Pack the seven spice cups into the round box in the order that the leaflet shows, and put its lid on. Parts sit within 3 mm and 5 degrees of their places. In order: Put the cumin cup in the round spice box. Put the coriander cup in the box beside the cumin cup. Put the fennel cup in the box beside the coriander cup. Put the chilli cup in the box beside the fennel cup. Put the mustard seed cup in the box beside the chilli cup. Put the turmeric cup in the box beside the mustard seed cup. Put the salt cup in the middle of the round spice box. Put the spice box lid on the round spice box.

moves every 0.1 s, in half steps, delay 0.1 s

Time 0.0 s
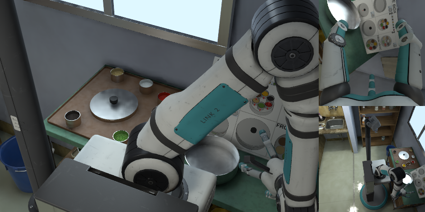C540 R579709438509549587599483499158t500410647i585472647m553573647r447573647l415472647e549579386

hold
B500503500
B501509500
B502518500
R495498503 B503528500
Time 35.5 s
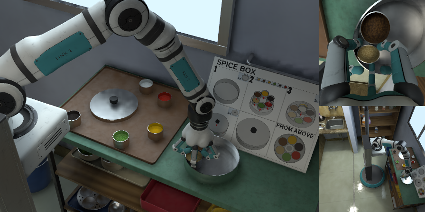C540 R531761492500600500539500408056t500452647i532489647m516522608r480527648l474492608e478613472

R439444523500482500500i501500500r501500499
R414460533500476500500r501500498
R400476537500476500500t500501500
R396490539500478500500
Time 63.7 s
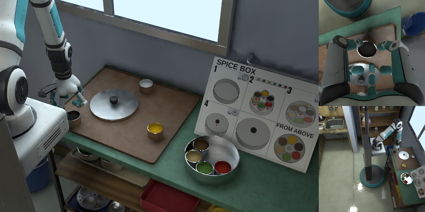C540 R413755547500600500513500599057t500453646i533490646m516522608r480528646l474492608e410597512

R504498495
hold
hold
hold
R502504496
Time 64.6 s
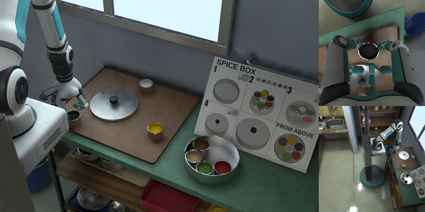C540 R414758546500600500513500599057t500453646i533490646m516522608r480528646l474492608e411598513

R501518497
R501514497
R501510497
R502504499
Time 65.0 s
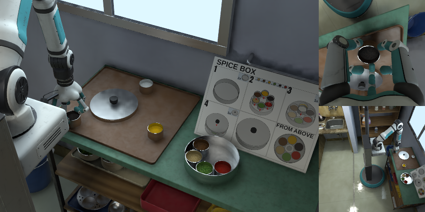C540 R414762546500600500513500599057t500453646i533490646m516522608r480528646l474492608e411601516

hold
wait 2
Rt500505500i496501500r503495500
hold
Rt500504500
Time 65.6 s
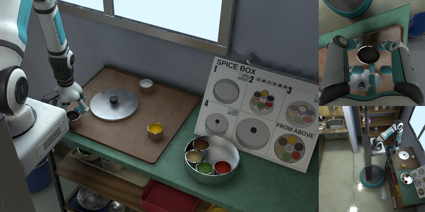C540 R414762546500600500513500599055t500453646i533490646m516522608r480527646l474492608e411602516

Rr503495500
Ri497501500r504494499
Rt500502500i495501500r505492498
Rt500503500i494501499r506492497
Rt500504500i493501498r506491496
Rt500506499i493502497r506492495
hold
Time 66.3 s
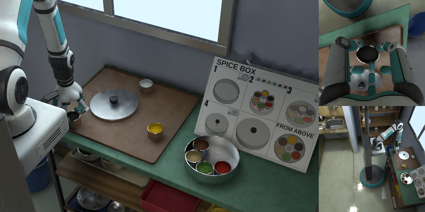C540 R414762546500600500513500599050t500456647i530490648m516522608r483523647l474492608e411602516

hold
R501490497
R501480497
R501464497
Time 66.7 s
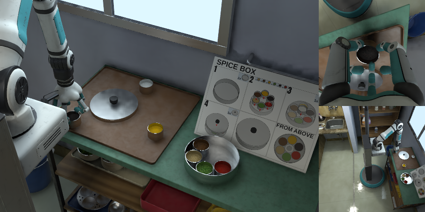C540 R414762546500600500513500599050t500457647i529491647m516522608r483523647l474492608e411602516

R502452499
R501450497
R501456497
R501474497
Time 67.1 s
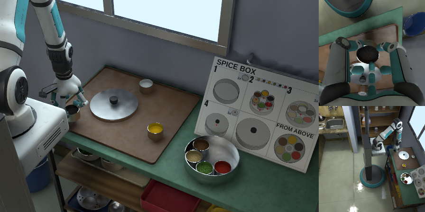C540 R414753546500600500513500599050t500457647i529491647m516522608r483523647l474492608e410595510

hold
R502498499
hold
R505496497
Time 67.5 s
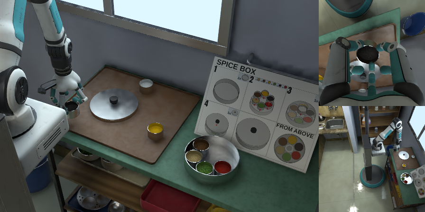C540 R414750546500600500513500599050t500457647i529491647m516522608r483523647l474492608e410592509

R521490491500498500500
R541484483500496500500
R566486473500492500500
R588490466500490500500
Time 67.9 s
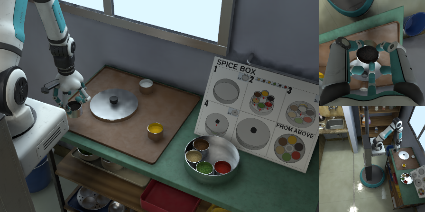C540 R418748544500600500511500599050t500457647i529491647m516522608r483523647l474492608e413591507

R600494463500490500500
R603496464500490500500
R605496463499490498500
R605498463499488498500
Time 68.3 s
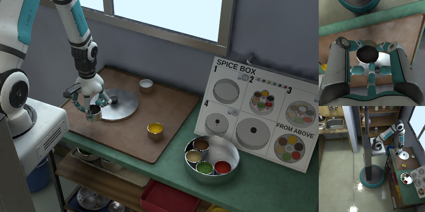C540 R439747537499600500503500600050t500457647i529491647m516522608r483523647l474492608e426590502

R604498461499488498500
R604498461499490498500
R605498463499490498500
R603498464499488498500
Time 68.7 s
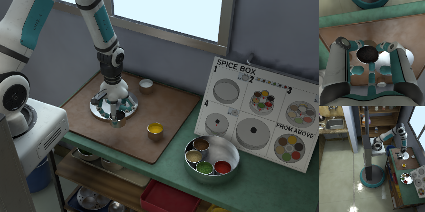C540 R462747529500600500495500600050t500457647i529491647m516522608r483523647l474492608e439591496

R603498464502488499500
R602498462502490499500
R604498461499490498500
R602498462499490498500
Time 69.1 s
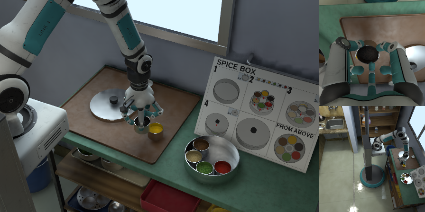C540 R485747522499600501487499599050t500457647i529491647m516522608r483523647l474492608e451593489

R603498464499488498500
R603498464499488498500
R603498464499490498500
R602498462499490498500
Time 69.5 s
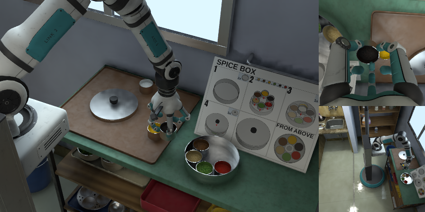C540 R508747514499600500478500598050t500457647i529491647m516522608r483523647l474492608e462599483

R600498463501490497500
R601498465502490499500
R601498465500488500500
R600500463499488498500
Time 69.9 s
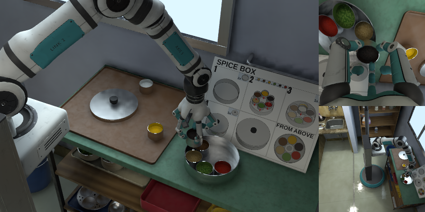C540 R530747506499600500470500596050t500457647i529491647m516522608r483523647l474492608e471607477

R594502465501490497500
R583504470501492497500
R561506477499494498500
R538508485
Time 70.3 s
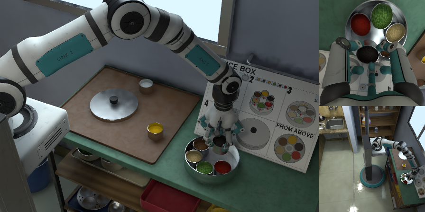C540 R551748499500600500463500593050t500457647i529491647m516522608r483523647l474492608e480618472

R517504493
hold
R497498499
hold
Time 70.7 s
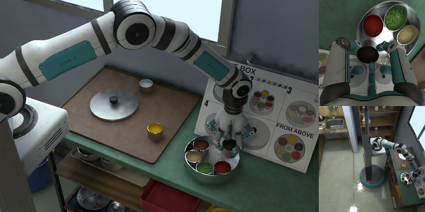C540 R557750497500600500462500592050t500457647i529491647m516522608r483523647l474492608e482623471

hold
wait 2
R494496502
hold
hold
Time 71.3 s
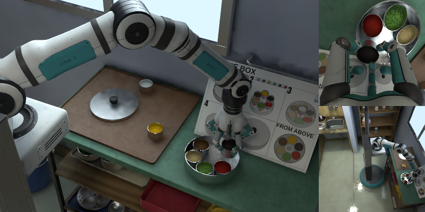C540 R557750497500600500462500592050t500457647i529491647m516522608r483523647l474492608e482622471

hold
R497512499
R496526498
R496534498
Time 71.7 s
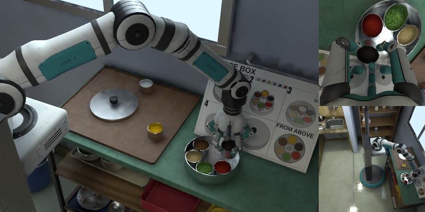C540 R557752497500600500462500592050t500457647i529491647m516522608r483523647l474492608e482623471

R499534498
R501534497
R502530496
R501522497
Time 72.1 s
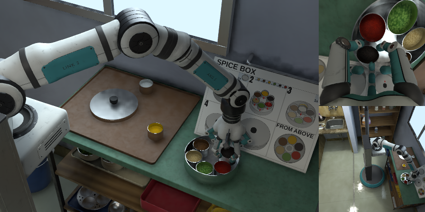C540 R557760497500600500462500592050t500457647i529491647m516522608r483523647l474492608e484629472

R499514498
R499504498
hold
hold
Rt500500499i500499500r500499500
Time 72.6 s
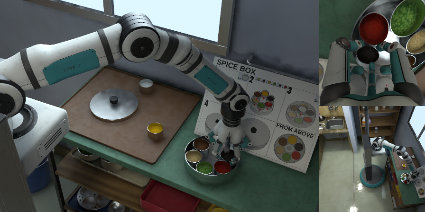C540 R557763497500600500462500592050t500457647i530491647m516522608r483524647l474492608e485632472

hold
Ri499500500r500499500
Rt500501500i499501500r501499500
hold
hold
R497498499t500498500i501499500r499500500
hold
hold
Rt500498500r499500500
Rt500499500i501500500r500501500
hold
Rr500501500
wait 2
R497478499i501499499r498502499
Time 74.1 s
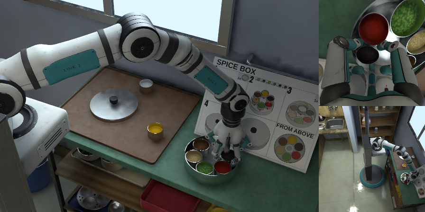C540 R557763497500600500462500592054t500453647i532490647m516522608r482526647l474492608e485632472

R494456502500498500500
R476442511502492499500
R454442521500486500500
R431454530500482500500
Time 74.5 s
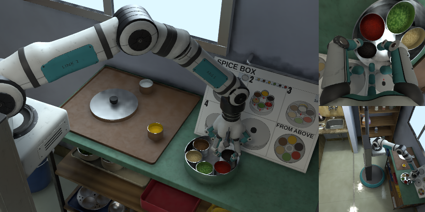C540 R555755498500600500459500591056t500453647i532489647m516522608r480527647l474492608e483625472

R415472539500482500500
R409486543501482502500
R409492543501480502500
R409496543498480501500
